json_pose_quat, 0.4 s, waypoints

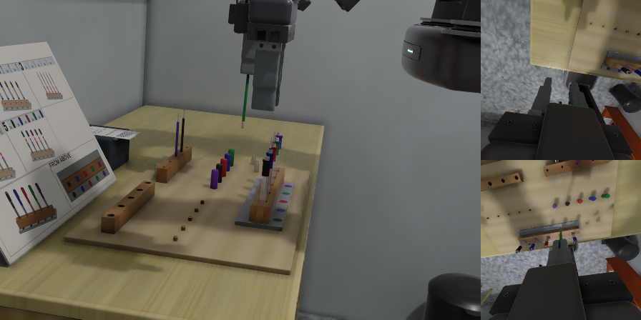R 430 -63 252, 2 0 -100, 2 -100 0, 2. L 345 320 256, 0 0 -100, 1 -100 0, 34. Base. Camera 256 1071 369, 15 -96 -25, -98 -17 9
{"right": {"position": [0.430, -0.063, 0.252], "rotation": [0.002, -1.000, -0.009, -0.008], "gripper": 0.002}, "left": {"position": [0.345, 0.320, 0.256], "rotation": [0.001, 1.000, 0.003, -0.002], "gripper": 0.034}, "base": [0.000, 0.000, 0.000]}

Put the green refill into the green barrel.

{"right": {"position": [0.364, -0.051, 0.257], "rotation": [0.001, -1.000, -0.008, 0.002], "gripper": 0.000}, "left": {"position": [0.346, 0.320, 0.256], "rotation": [0.000, 1.000, 0.000, -0.001]}, "base": [0.001, -0.001, 0.001]}
